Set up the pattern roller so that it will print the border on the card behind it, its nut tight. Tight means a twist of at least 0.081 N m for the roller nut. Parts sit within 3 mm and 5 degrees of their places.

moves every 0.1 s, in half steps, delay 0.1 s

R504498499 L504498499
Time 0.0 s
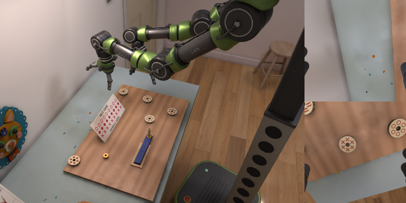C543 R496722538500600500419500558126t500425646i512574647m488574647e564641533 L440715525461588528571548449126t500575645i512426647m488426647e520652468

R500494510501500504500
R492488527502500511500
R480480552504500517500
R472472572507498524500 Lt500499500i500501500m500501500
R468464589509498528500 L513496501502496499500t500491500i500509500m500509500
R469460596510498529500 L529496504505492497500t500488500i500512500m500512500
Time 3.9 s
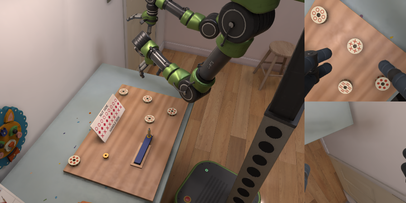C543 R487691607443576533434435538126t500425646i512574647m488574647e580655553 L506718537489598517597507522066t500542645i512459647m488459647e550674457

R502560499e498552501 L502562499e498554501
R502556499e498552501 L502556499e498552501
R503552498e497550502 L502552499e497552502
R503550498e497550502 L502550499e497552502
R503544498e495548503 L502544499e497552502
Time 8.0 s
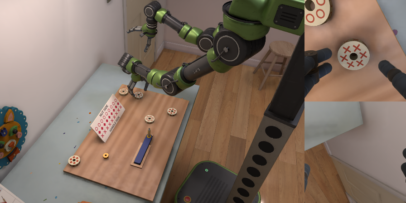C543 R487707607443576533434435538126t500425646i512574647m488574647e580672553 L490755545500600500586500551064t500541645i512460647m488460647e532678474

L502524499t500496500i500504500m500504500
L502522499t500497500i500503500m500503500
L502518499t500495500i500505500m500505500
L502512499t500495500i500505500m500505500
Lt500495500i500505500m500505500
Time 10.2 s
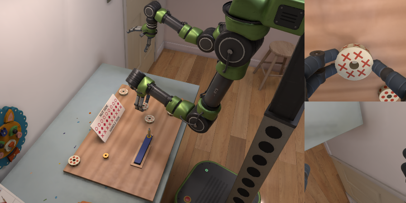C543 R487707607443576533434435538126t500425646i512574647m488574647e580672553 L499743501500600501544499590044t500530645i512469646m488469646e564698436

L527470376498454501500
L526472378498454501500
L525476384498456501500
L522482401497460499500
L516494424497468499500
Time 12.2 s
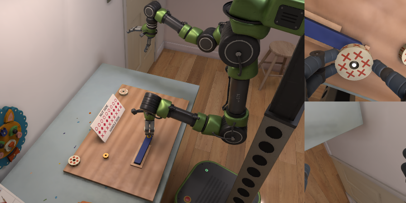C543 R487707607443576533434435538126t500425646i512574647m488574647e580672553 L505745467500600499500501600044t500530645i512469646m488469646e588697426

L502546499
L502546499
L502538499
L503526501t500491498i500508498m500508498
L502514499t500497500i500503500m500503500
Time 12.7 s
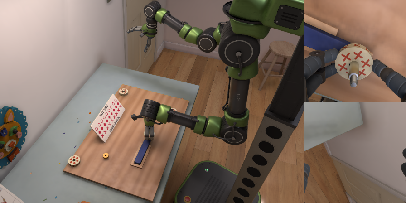C543 R487707607443576533434435538126t500425646i512574647m488574647e580672553 L505754467500600499500501600044t500530645i512469646m488469646e589697426

Lt500501500i500499500m500499500
Lt500502500i500498500m500498500
Lt500503500i500497500m500497500
Lt500504500i500496500m500496500
Lt500509500i500492500m500492500
hold
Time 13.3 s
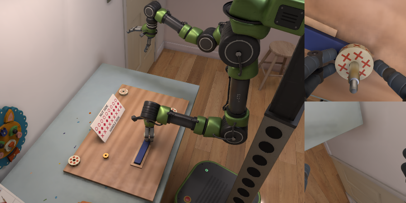C543 R487707607443576533434435538126t500425646i512574647m488574647e580672553 L505755467500600499500501600055t500536645i512464647m488464647e589697426

hold
Lm500498500
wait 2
L486488493500498500500
L466480485500494500500
L431474469500488500500
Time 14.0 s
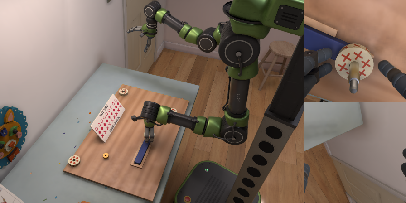C543 R487707607443576533434435538126t500425646i512574647m488574647e580672553 L504754466500600499499501600065t500542645i512460647m488460647e587697427

L404478459500482500500
L383482449500480500500
L374488445500478500500
L373492444501478502500
L373494444501476502500
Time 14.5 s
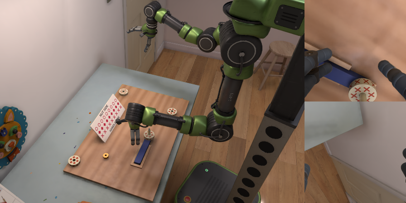C543 R487707607443576533434435538126t500425646i512574647m488574647e580672553 L482751457501600499486501599065t500542645i512460647m488460647e568698431

L373494444499476503500
L373496444498476501500
L373498444498478501500
L373498444500478500500
L373498444501478502500
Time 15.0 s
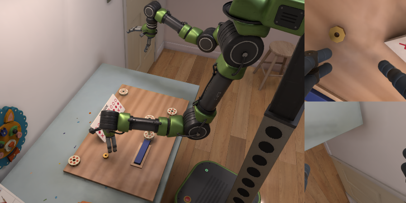C543 R487707607443576533434435538126t500425646i512574647m488574647e580672553 L455750445501600500469501595065t500542645i512460647m488460647e544694430

L373500444499476503500
L375502447499476503500
L381504450499478503500
L402508458499482503500
L428512469499486503500
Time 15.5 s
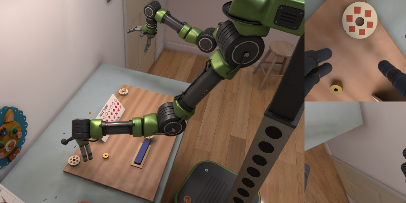C543 R487707607443576533434435538126t500425646i512574647m488574647e580672553 L428752433501600500454500589065t500542645i512460647m488460647e519682425

L460508481
hold
L499498498
L503498501500500500500
hold
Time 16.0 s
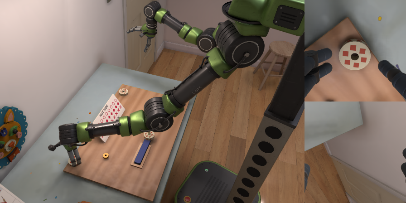C543 R487707607443576533434435538126t500425646i512574647m488574647e580672553 L420753430500600500449500586065t500542645i512460647m488460647e513677424

L503498501
hold
hold
hold
L507494503
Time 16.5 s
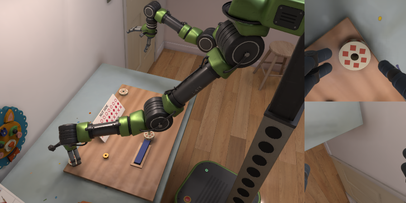C543 R487707607443576533434435538126t500425646i512574647m488574647e580672553 L420753430500600500450500586065t500542645i512460647m488460647e513677424

hold
hold
hold
hold
L501508502t500498500i500502500m500502500
L500518500t500493500i500505500m500505500
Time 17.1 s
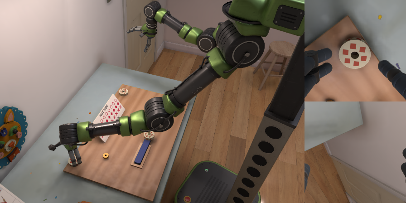C543 R487707607443576533434435538126t500425646i512574647m488574647e580672553 L420753430500600500450500586065t500541645i512460647m488460647e513678424

L500524500t500497500i500502500m500502500
L502524499t500493500i500506500m500506500
L503522501i500505500m500505500
L503518501i500505500m500505500
L503510501t500496500i500505500m500505500
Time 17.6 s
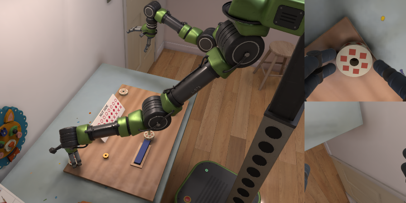C543 R487707607443576533434435538126t500425646i512574647m488574647e580672553 L420759430500600500449500586050t500533645i512466647m488467647e511675424

Lt500496500i500505500m500505500
Lt500496500i500505500m500505500
Lt500498500i500502500m500502500
Lt500493499i500505499m500505499
Lt500487497i500509498m500509498
L511492505500498500500t500486497i500510498m500510498
L527478511t500486497i500511498m500511498
L555464523500496500500
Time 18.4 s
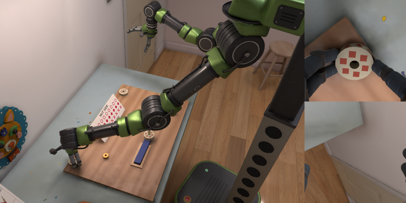C543 R487707607443576533434435538126t500425646i512574647m488574647e580672553 L421759430500600500449500586044t500530645i512469647m488470647e513677424

L587454535500494500500
L613452546500492500500
L627454552500490500500
L631458554500490500500
L631462554500490500500
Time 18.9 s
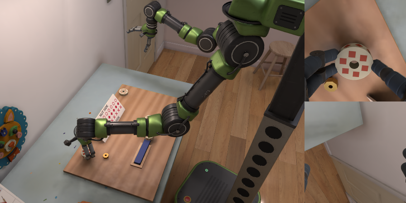C543 R487707607443576533434435538126t500425646i512574647m488574647e580672553 L440750439500600500445500583044t500530645i512469647m488469647e539692429

L632464553500490500500
L634466555499490498500
L634466555501490497500
L632468556501490497500
L631468554502490499500
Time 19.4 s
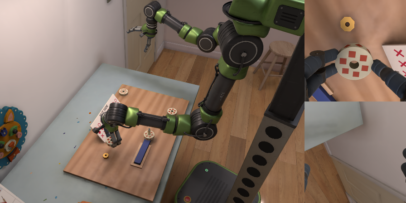C543 R487707607443576533434435538126t500425646i512574647m488574647e580672553 L468743450500600500439500579044t500530645i512469647m488469647e567698431

L631470554502490499500
L631472554500490500500
L631474554500490500500
L619482547500492500500
L596490539502494499500
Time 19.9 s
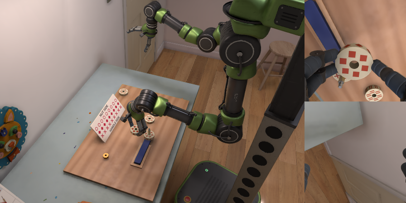C543 R487707607443576533434435538126t500425646i512574647m488574647e580672553 L495737462500600499433500574044t500530645i512469647m488469647e591696425

L566498526502496499500
hold
hold
L503500501
hold
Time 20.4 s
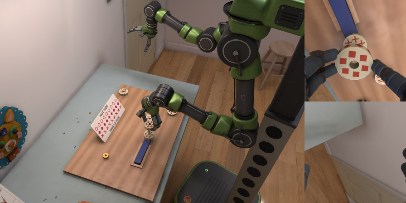C543 R487707607443576533434435538126t500425646i512574647m488574647e580672553 L506737467500600500431500573044t500530645i512469647m488469647e596695420

hold
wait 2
L501500497
L501502497
hold
hold
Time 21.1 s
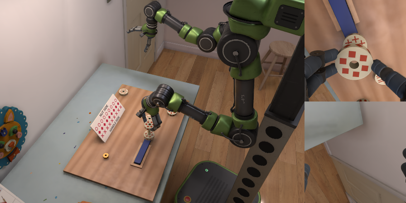C543 R487707607443576533434435538126t500425646i512574647m488574647e580672553 L506737467500600500431500573044t500530645i512469647m488469647e596695420

hold
L500512500
L498526501499498498500
L501534502
L501532502
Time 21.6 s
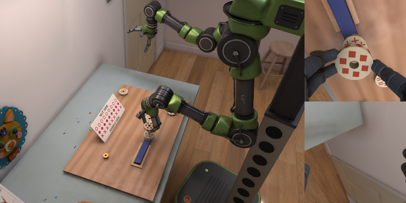C543 R487707607443576533434435538126t500425646i512574647m488574647e580672553 L505740467501600500431501572044t500530645i512469647m488469647e596695420

L502528499
L502526499
L503532498
L502538499
L502536499
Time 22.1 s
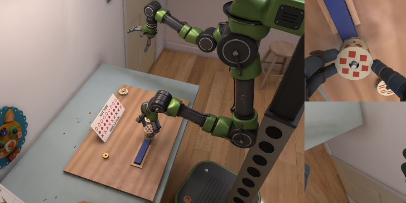C543 R487707607443576533434435538126t500425646i512574647m488574647e580672553 L505747467501600499431501572044t500530645i512469647m488469647e597694420

L502526499t500490498i500509498m500509498
L502514499t500497499i500503499m500503499
Lt500501500i500499500m500499500
Lt500502500i500498500m500498500
Lt500503500i500497500m500497500
Lt500504500i500496500m500496500
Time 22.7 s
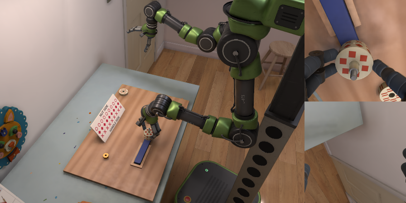C543 R487707607443576533434435538126t500425646i512574647m488574647e580672553 L505751467501600500431501572048t500533645i512467647m488467647e597694420

Lt500509500i500491500m500491500
Li500493500m500493500
hold
hold
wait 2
L501476502501502502500
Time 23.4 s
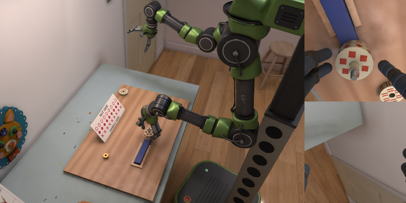C543 R487707607443576533434435538126t500425646i512574647m488574647e580672553 L505751467501600500431501572065t500541645i512459647m488460647e597694420

L499452506
L491422523500504500500
L480410545500506500500
L466428578500508500500
L456462602500510500500
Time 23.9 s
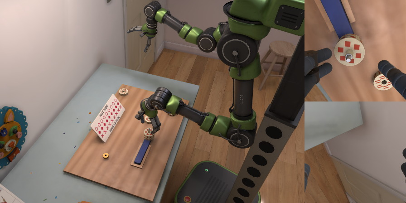C543 R487707607443576533434435538126t500425646i512574647m488574647e580672553 L503739471500600500433500574065t500541645i512459647m488460647e590696422

L448496620500510500500
L447514625500508500500
L447522628501508502500
L448524627503508501500
L447524625503510501500
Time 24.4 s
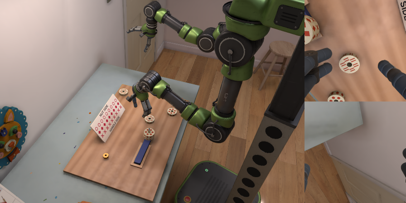C543 R487707607443576533434435538126t500425646i512574647m488574647e580672553 L492739497500600499438501578065t500541645i512459647m488460647e569698433

L447524625503510501500
L445524626501510502500
L445526626501508502500
L444526625501508502500
L446528624503508501500
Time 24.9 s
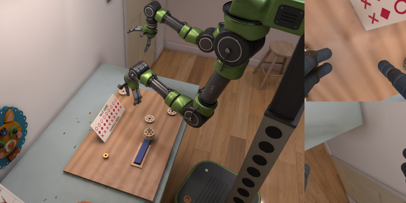C543 R487707607443576533434435538126t500425646i512574647m488574647e580672553 L480745524500600499443501582065t500541645i512459647m488460647e550693452

L448528622503510501500
L450530616501508502500
L459530596501508502500
L468528570
L483518538
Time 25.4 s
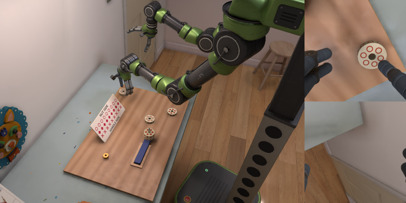C543 R487707607443576533434435538126t500425646i512574647m488574647e580672553 L469751548500600499448501586065t500541645i512459647m488460647e535680472

L494508516
hold
hold
hold
hold
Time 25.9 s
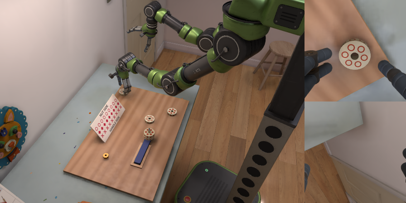C543 R487707607443576533434435538126t500425646i512574647m488574647e580673553 L467753552500600500449500586065t500541645i512459647m488460647e533678474

hold
hold
L501498497
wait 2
L501506497t500498500i500502500m500502500
L501516497500502500500t500493500i500505500m500505500
L502524499t500497500i500502500m500502500
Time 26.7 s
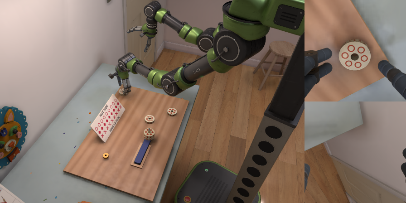C543 R487707607443576533434435538126t500425646i512574647m488574647e580673553 L467754552500600500449500586063t500541645i512460647m488460647e533678474

L502524499t500493499i500506499m500506499
L502522499t500495500i500505500m500505500
L502518499i500505500m500505500
Lt500496500i500505500m500505500
Lt500496500i500505500m500505500
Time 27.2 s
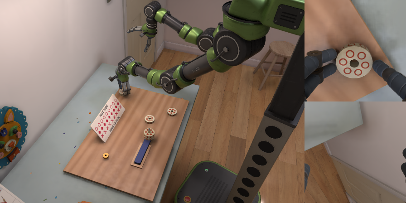C543 R487707607443576533434435538126t500425646i512574647m488574647e580673553 L467759552500600500450500586049t500533645i512467646m488467646e531676476

Lt500501500i500505500m500500501
Lt500499500i500501500m500501500
Lt500493499i500504499m500505499
Lt500487498i500507499m500509498
L505492489t500486497i500509498m500510498
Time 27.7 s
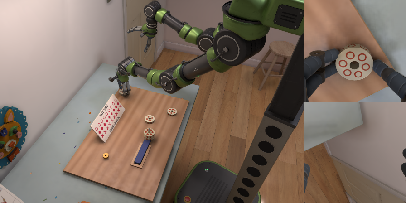C543 R487707607443576533434435538126t500425646i512574647m488574647e580673553 L467759552500600500450500586045t500531645i512470646m488469647e531676476

L512478475t500486497i500510498m500511498
L525464447500502500500i500511498m500512498
L539454415500506500500
L550454389500508500500
L555454374500508500500
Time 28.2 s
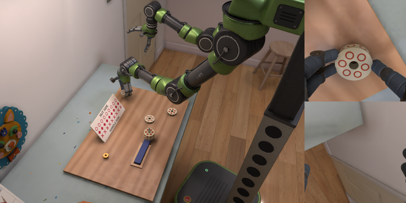C543 R487707607443576532434435538126t500425646i512574647m488574647e580673553 L472753540500600500452500588044t500530645i512470646m488469647e541687463

L557458370500508500500
L558462369500508500500
L560466370499508498500
L558466369499508498500
L558466369499508498500
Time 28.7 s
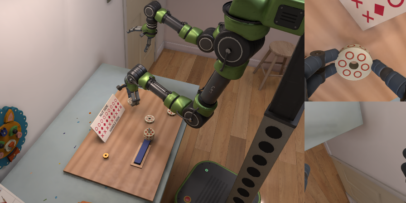C543 R487707607443576533434435538126t500425646i512574647m488574647e580672553 L484745513500600501457499590044t500530645i512470646m488469647e559697442

L558468369499508498500
L558470369499508498500
L558472369497510499500
L558472369498510501500
L558474369498508501500
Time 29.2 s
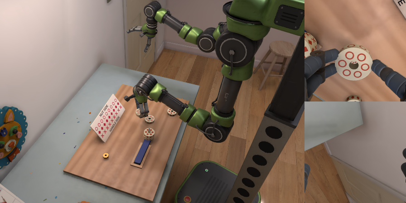C543 R487707607443576533434435538126t500425646i512574647m488574647e580672553 L497738485499600500463499593044t500530645i512470646m488469647e578698427

L553482382499508498500
L544492405499506498500
L531500435
L517502464
hold
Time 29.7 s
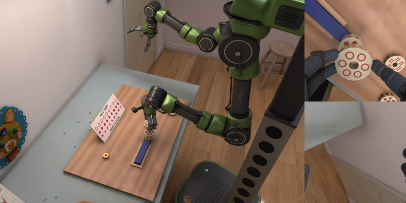C543 R487707607443576533434435538126t500425646i512574647m488574647e580672553 L505736467500600501466499594044t500530645i512470646m488469647e592696424

hold
hold
hold
L501514502498502501500
L501528502
